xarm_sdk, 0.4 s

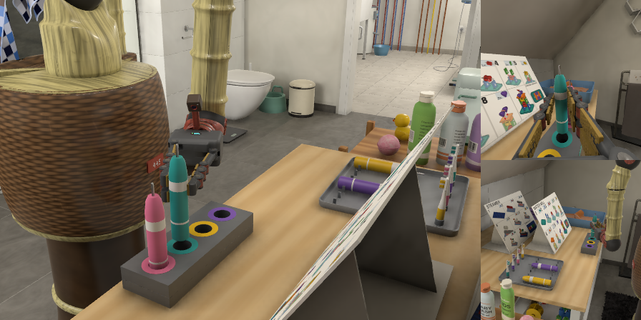R 424 -251 944, 35 -94 0, -94 -35 1, 26. Base. Camera 783 -811 1262, -39 84 -39, 91 42 0
arm.set_servo_cartesian([424.1, -250.7, 944.2, 105.6, -89.2, 4.7])
arm.set_gripper_position(169)
base.move(0.0, 0.0, 0.0)

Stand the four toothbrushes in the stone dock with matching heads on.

arm.set_servo_cartesian([423.3, -245.1, 928.1, 105.8, -89.3, 4.5])
arm.set_gripper_position(99)
